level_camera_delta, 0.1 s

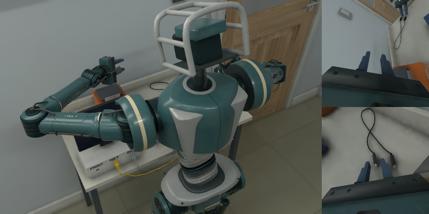R 226 1149 1407, -71 70 9, 12 0 99, 30. L -191 861 1199, 46 30 83, 4 93 -36, 31. Base. Camera 1182, -1 68 73, 100 2 0

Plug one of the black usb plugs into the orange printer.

R495512500500500500492 L500500500 B500500500
